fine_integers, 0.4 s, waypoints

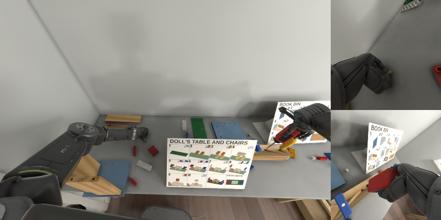R 515 -552 1019, -8 6 -100, 44 -89 -9, 39, tips 13 22 103, 22 73 106, 3 72 108, -10 54 102, -23 58 92. L 565 207 757, 0 0 -100, -97 25 0, 0, tips 15 -30 90, 16 -45 91, 5 -37 54, -9 -36 48, -18 -34 44. Base. Camera 133 7 1530, 68 8 -73, 12 -99 0
51544,-55157,101867,-29852,-7025,973,3851,1310,2155,10293,2200,7341,10637,270,7190,10755,-975,5365,10192,-2292,5804,9164,56522,20711,75744,19191,-24833,-16,0,1464,-3031,9047,1614,-4546,9123,549,-3750,5393,-866,-3571,4809,-1797,-3422,4371,0,0,0

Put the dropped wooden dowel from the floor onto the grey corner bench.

51409,-55067,100641,-29827,-7014,1117,2315,1772,4535,9338,1890,5838,10575,408,7112,10758,-982,5410,10186,-2283,5802,9166,56339,20695,75377,19343,-24807,32,1,1489,-3359,8891,1668,-4070,8814,549,-3755,5391,-894,-3513,4772,-1763,-3419,4367,18,3,-1
